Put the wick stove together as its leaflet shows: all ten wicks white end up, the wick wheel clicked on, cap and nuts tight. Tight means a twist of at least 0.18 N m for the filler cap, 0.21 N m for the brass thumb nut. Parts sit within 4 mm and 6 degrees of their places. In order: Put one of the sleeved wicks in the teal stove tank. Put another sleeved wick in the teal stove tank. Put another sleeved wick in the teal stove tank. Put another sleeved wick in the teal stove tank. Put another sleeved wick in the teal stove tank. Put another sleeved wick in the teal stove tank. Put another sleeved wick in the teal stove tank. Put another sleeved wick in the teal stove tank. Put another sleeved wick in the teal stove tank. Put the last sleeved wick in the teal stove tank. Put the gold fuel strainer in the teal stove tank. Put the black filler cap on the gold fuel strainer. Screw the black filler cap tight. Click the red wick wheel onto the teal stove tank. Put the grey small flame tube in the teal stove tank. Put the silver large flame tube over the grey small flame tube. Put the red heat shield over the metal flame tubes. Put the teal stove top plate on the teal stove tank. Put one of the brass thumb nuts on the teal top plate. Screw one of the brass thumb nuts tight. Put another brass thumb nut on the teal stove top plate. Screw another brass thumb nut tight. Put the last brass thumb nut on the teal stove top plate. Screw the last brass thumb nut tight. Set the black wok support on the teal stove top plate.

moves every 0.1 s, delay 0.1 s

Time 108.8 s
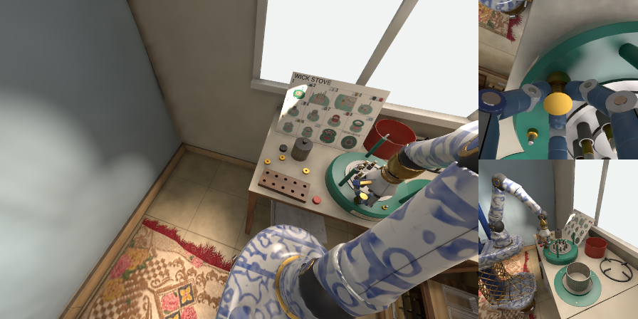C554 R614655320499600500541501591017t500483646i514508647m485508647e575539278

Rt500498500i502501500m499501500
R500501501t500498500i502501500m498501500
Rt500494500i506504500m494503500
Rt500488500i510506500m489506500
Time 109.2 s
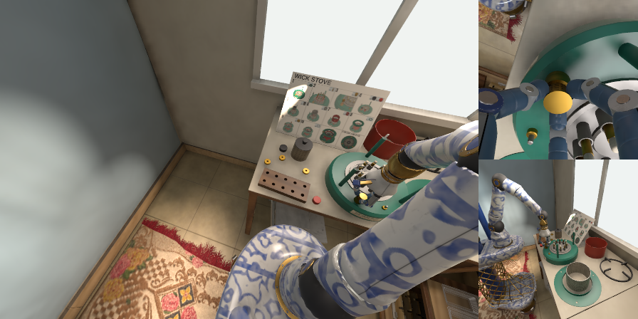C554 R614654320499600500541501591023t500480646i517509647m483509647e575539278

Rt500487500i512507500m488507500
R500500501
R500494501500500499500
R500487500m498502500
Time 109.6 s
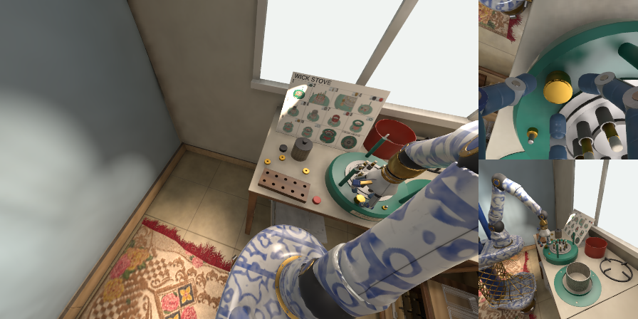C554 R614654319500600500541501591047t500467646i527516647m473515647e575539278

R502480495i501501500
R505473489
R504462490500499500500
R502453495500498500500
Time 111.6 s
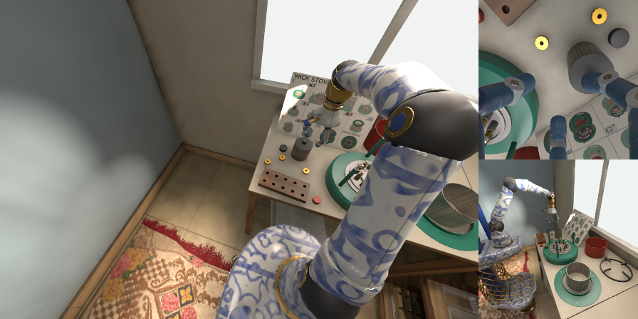C554 R571631374501600500500500600050t500467646i529517647m471517647e564546299

R473527538501493500500
R475532537501493500500
R478538533501492500500
R481542528501492500500
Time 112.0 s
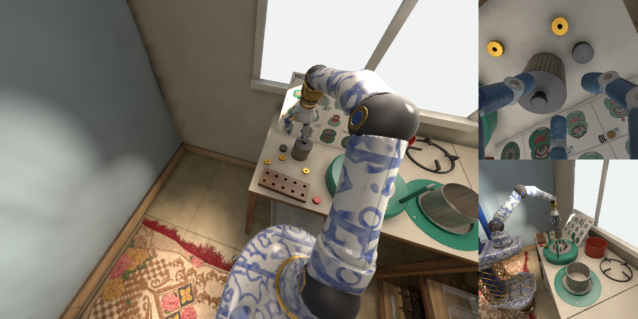C554 R559645389501600499488501599050t500467646i529517647m471517647e561559314

R487543520501493500500
R492543514501494500500
R496537509
R498530505
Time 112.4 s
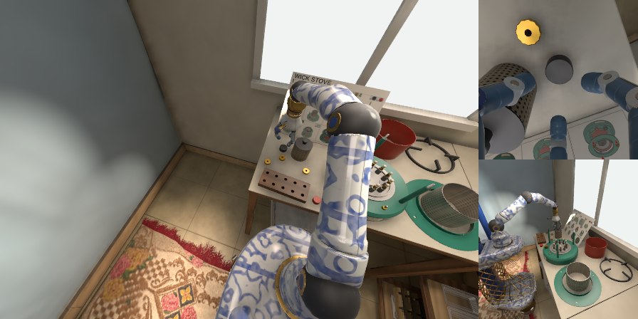C554 R554662395501600500480501598050t500467646i529517647m471517647e560570323

R500522503501499500500
R500514502
R500507502
hold
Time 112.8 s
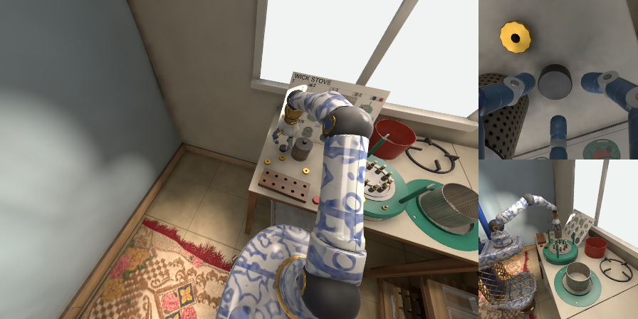C554 R554669395501600500480500598050t500467646i529517647m471517647e560572324

hold
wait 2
R501503501499500501500
R502506500
R502511500
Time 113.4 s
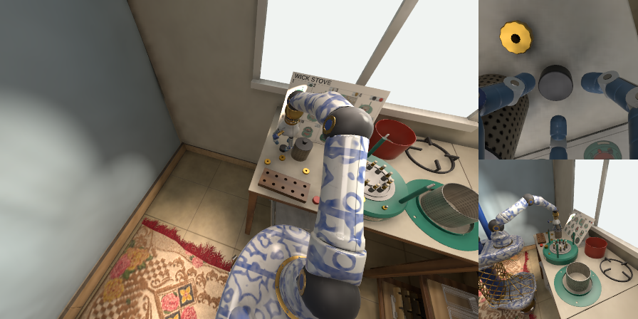C554 R555670395500600500480500598050t500467646i529517647m471517647e561573325

R501515500
R501514501
R500510502500501500500
R500506502
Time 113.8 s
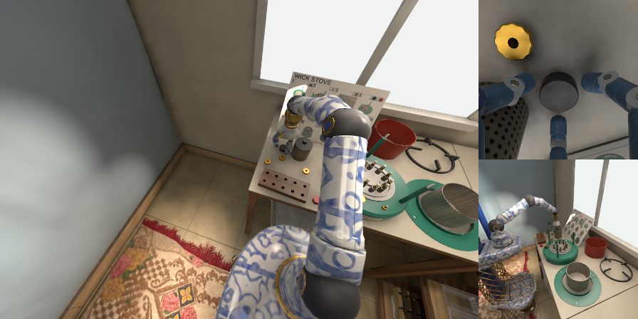C554 R555674394500600500480500598050t500467646i529517647m471517647e561575325

hold
hold
R500503501t500502501i497498500m503498500
Rt500504501i495497500m505497500
Rt500505500
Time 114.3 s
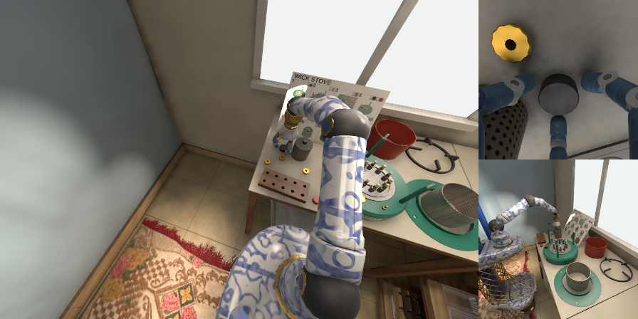C554 R555675394500600500481500598050t500467647i529517647m472517647e561575326

R500502502t500506500i495497500m505497500
Rt500506500i495497500m505497500
Rt500506500i495497500m505497500
Rt500501500i499499500m502498500
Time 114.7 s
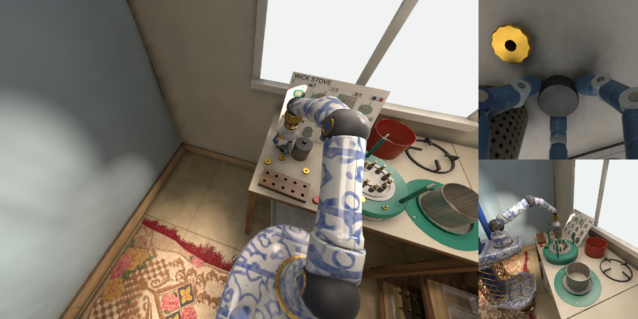C554 R555675394500600500481500598036t500474647i523513647m478513647e561575326

Rt500506498i493496497m507496497
Rt500511495i487492493m513492493
R499501502t500515494i482490491m518490491
R498495503t500514494m516491492
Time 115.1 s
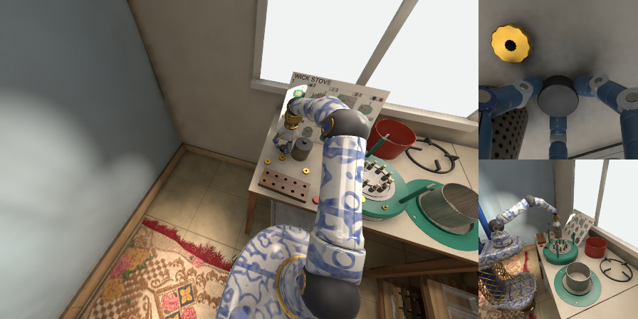C554 R555675394500600500481500598033t500475647i522512647m479512646e561575326

R497487504e501485491
R492481506i484490492
R488474508500499500500m516491492
R492463504500496500500
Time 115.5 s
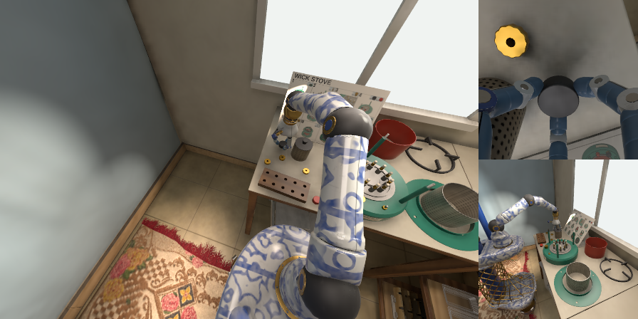C554 R552666396500600500480500598033t500475647i521513646m479512646e560572324

R500455495499491500500
R509455479499483500500
R515461464499477500500
R519467455499475500500
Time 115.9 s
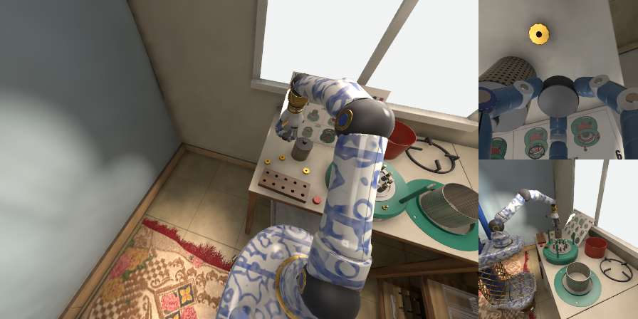C554 R554648389500600500461500592033t500475647i521513646m479512646e561563318

R521473451499475501500
R523477450498475501500
R525478449498474500500
R527478451498474500500
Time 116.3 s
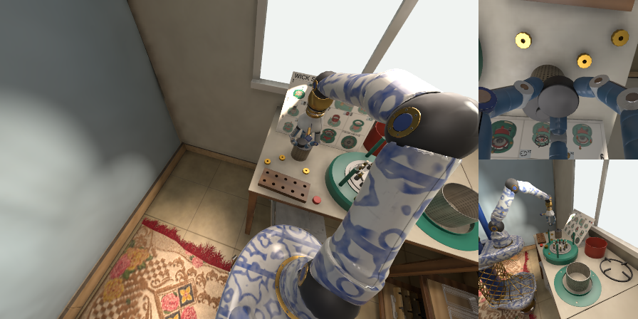C554 R565634365500600501426499567033t500475647i521513646m479512646e566542291

R530478454498475500500
R535478456498475500500
R538478458498475500500
R541478461498474500500
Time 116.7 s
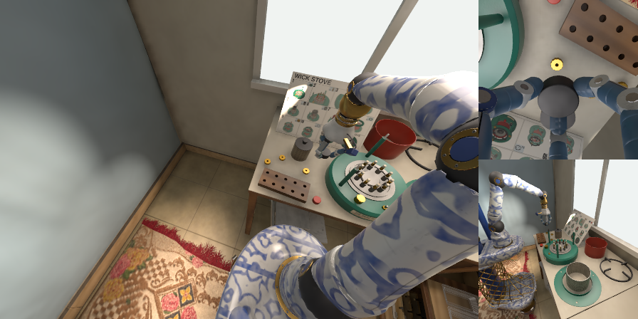C554 R580623345500600501406500534033t500475647i521513646m479512646e563534273

R543479464498474500500
R546483466499475500500
R548490467499475500500
R545509470498475499500i484489492
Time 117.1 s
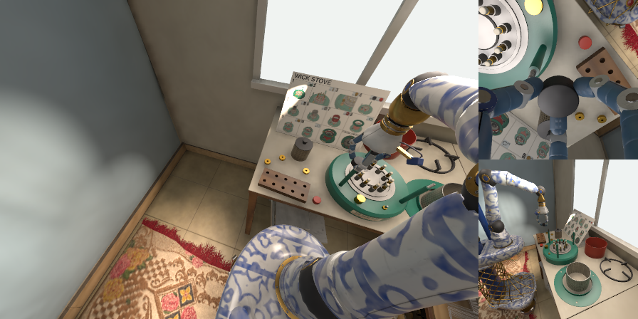C554 R600616329500600501400500496033t500475647i521513646m479512646e561532265

R540529475499475499500
R529544482499475500500
R518552489499476499500
R509551496500479499500
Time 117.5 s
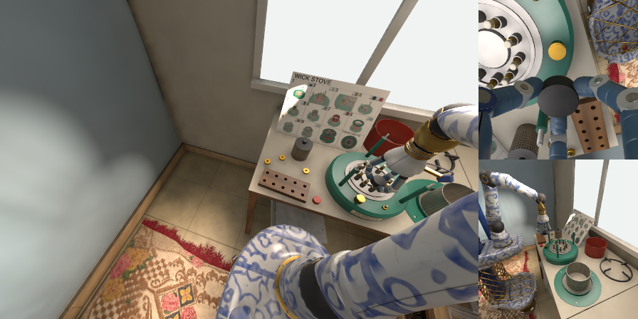C554 R614632320500600500409500459033t500475647i522512646m480512646e570534266

R504546499500483499500e516504500
R502538500500490499500
R500529502500496499500
R499521502
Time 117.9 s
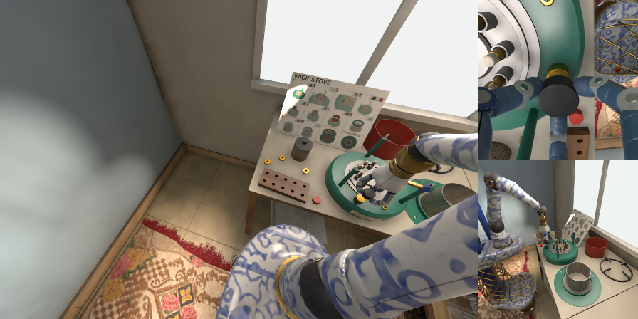C554 R615648319500600500417500444033t500475647i522512646m480512646e578537268

R500514501
R500508501
hold
hold
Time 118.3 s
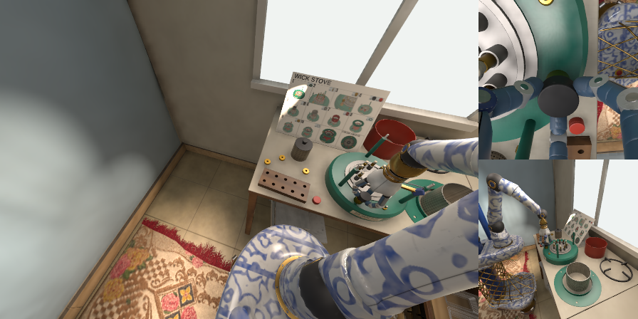C554 R615652319501600499417500444033t500475647i522512646m480512646e581539270

R500501502
hold
hold
hold
R501501502
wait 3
R499502501500500501500t500518492i478486488m521488489
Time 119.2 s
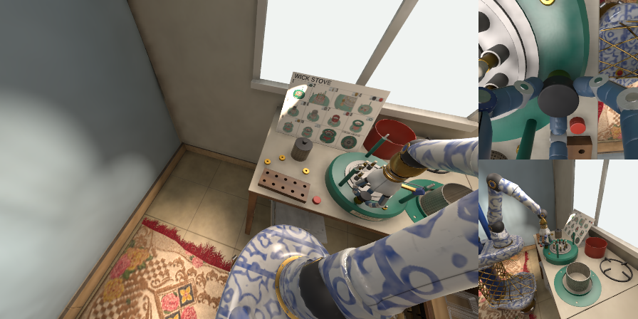C554 R615652320501600500417501444033t500475647i522512646m480512646e581539270

R498504502t500520491i476485486m523487487
R498505502501500501500
R499505502
R500505501
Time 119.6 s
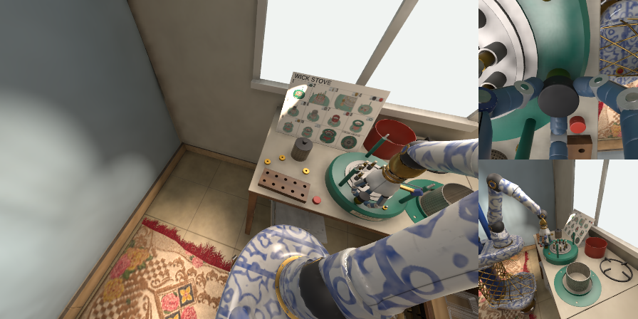C554 R614653320500600501417500444032t500476646i521512646m480512646e581539270

R500505502
R500505502
R500506501
R500506501
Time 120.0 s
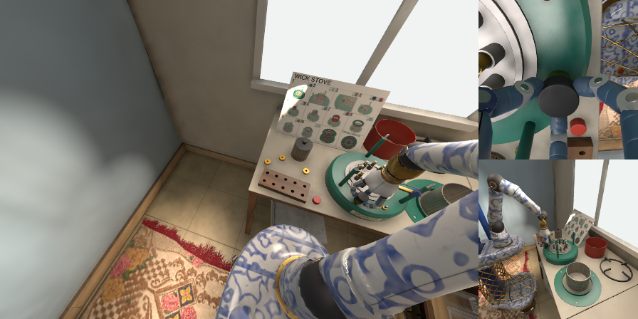C554 R614655320499600501417500444032t500476646i521512646m480512646e582540271

R500505502
R500504501
R500503501
hold
hold
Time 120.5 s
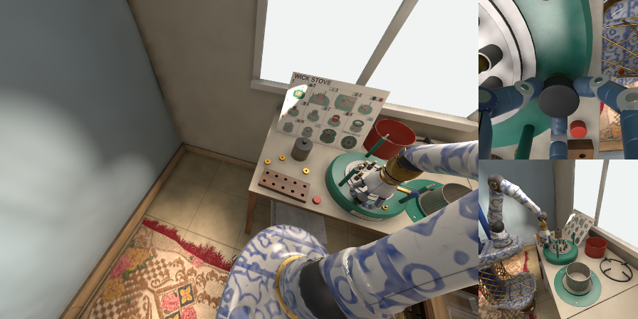C554 R614656320500600501417500444032t500476646i521512646m480512646e583540271

R500502501500510500500t500518492i478486488m520487489
R500501501500522500500t500516493i480487489m518488490
R500501502500537500500i481487490m517489491
R500501502500550500500t500515494i482488491
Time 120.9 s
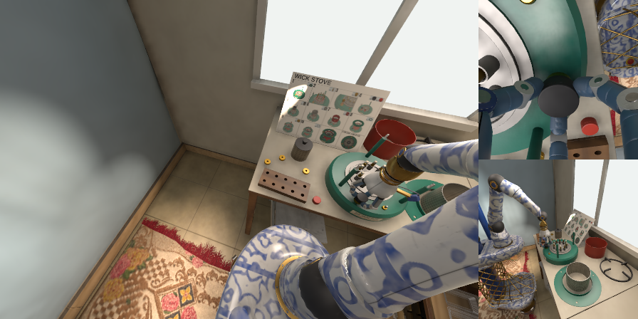C554 R614656320500600501406500465032t500476646i522512646m480512646e582540272

R500501502500556500500m516490492
R500501501500557500500t500514494i482489491
R500501501500557500500m515490493
R500501502500557500500i483489491
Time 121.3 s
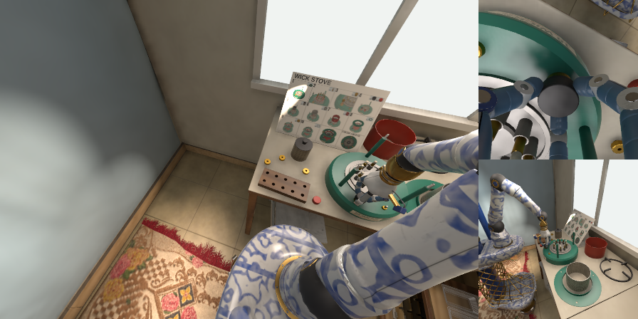C554 R614656320500600501418500557032t500475647i522512646m480512646e578539276

R500501502500556500500
R500501502500556500500
R499500502500557500500
R499500502500558500500
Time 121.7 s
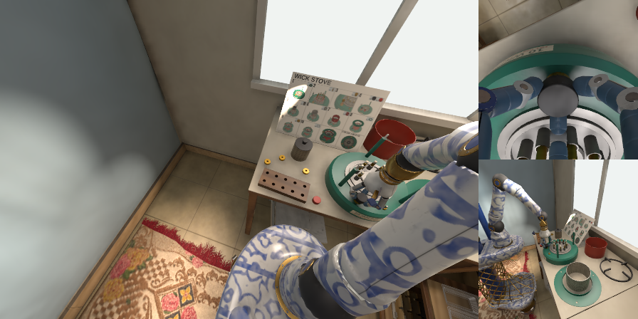C554 R614656320500600500492500600033t500475647i521512646m479512646e574539279

R499501502500556500500
R499500502500553500500i484490492
R499500502500532500500
R499500502500511499500
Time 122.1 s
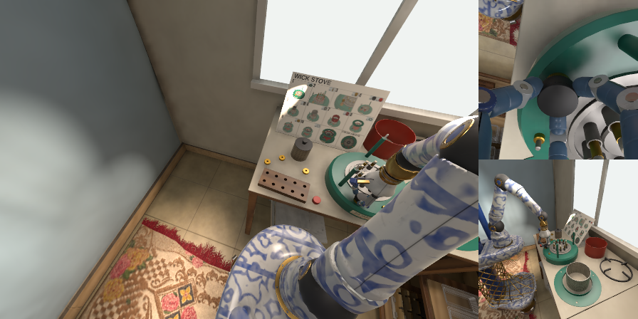C554 R614656320500600499559500580033t500475647i521512646m479512647e572539282

hold
hold
R500501501500500500500
hold
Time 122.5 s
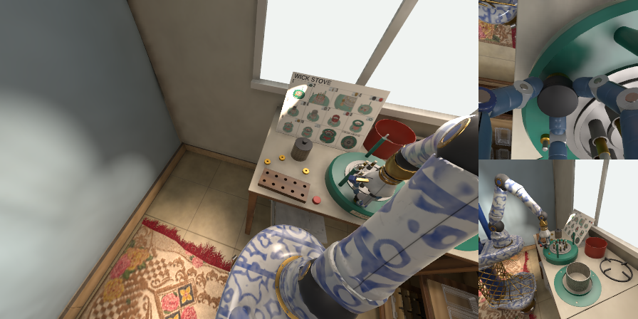C554 R614656320501600500562500579033t500475647i521512646m479512647e572539282

hold
hold
R500501501500500500500
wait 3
Rt500513495i486489493m515492493
R500501502500497500500t500506498i493495497m508496497
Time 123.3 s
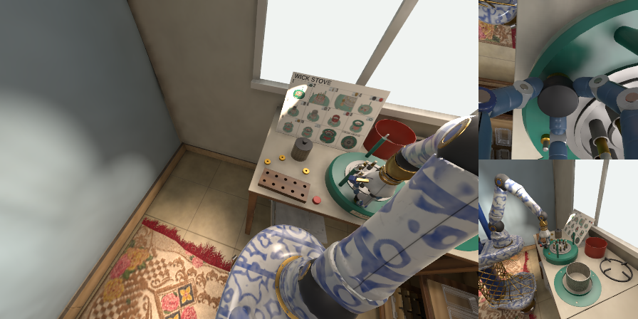C554 R614656319501600500561500579033t500475646i521512646m479512647e572539282

R499500502500493500500t500499500i499500500m500500501
R500500502500481500500i501501500m499501500
R500501501500468501500t500499500i502501500m499501500
R500501501500457501500t500499500i502500500m499502499
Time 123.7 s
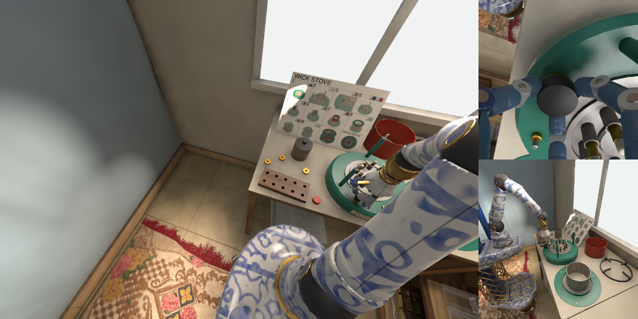C554 R614656320500600500536500593037t500473647i522514647m477512647e573539281

R500501501500450500500t500497500i503501500m498502500
R500502501500447500500t500495500i504501500m496503500
R500502501499446500500t500497500m497502500
R501501501499446500500i502501500
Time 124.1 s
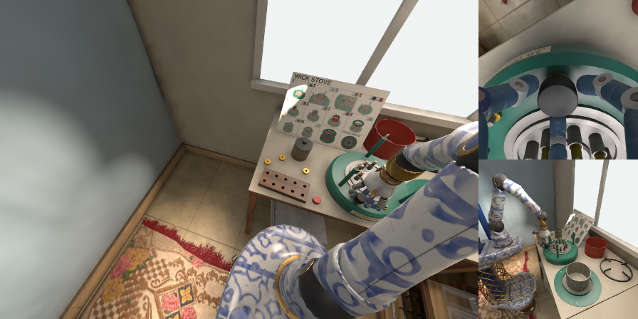C554 R614656320500600500458500591044t500469647i526515647m474515647e576539278

R500501501500446500500
R500502502500446500500
R500502502500446500500
R500502501500446500500
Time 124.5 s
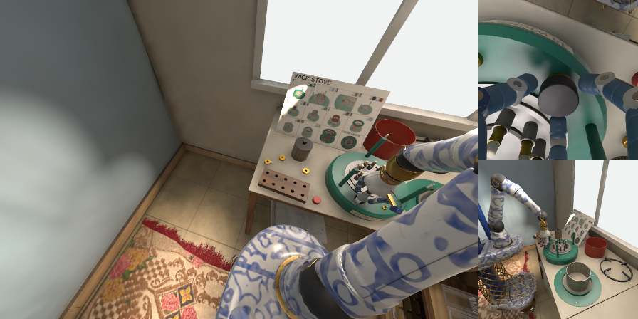C554 R614656320500600501408500538045t500469647i526515647m473515647e578539276

R500502501500447500500
R500502501499447500500
R500501501499450500500
R500501501500469500500
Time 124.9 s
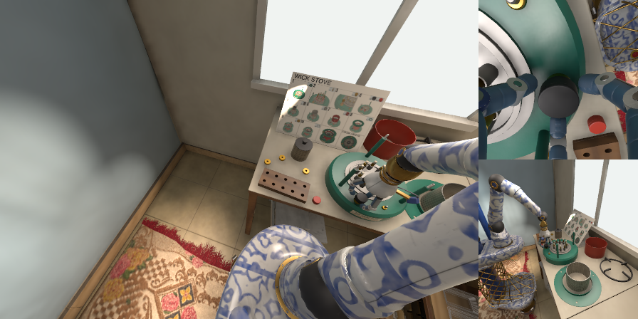C554 R614656320500600500413500450045t500469647i526515647m473515647e582540272

R500501501500490500500
R500502502
hold
Rt500504500i497498500m503498500
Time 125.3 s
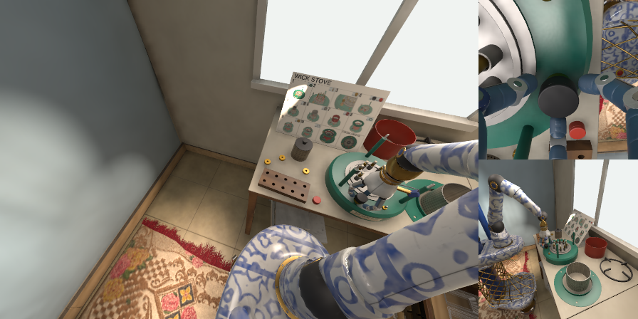C554 R614656320500600500418500443045t500469647i526515647m473515647e583540272

R500501501500502500500t500506500i495497500m505497500
R500501501500504500500t500506500m505497500
R500501502500504500500t500506500i495497500m505497500
R500501502500505500500t500501500i495497500m501499500
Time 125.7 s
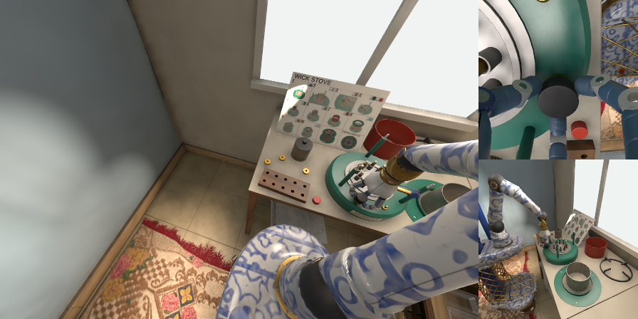C554 R614656320500600500416500446036t500474647i523513647m477513647e583540272

R500502502500517500500t500504498i495497498m505497497
R500502501500531500500t500509496i489494495m512493494
R500502501500542500500t500514494i483491491m517489491
R500501502500550500500t500514494i483491491m517489491
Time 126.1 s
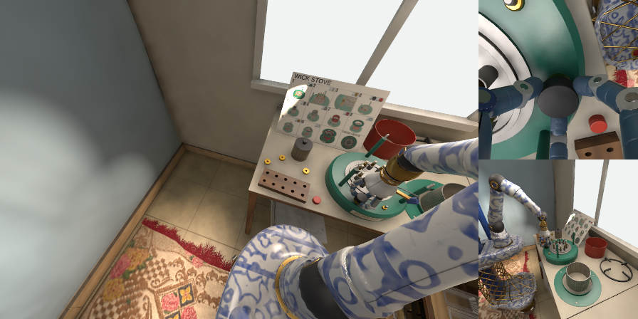C554 R614656319500600500401500487033t500476646i521512647m478513646e581540273

R500501502500553500500i483492492m517489492
R500501502500553500500
R500500502500554499500m516489492
R500500502500554499500
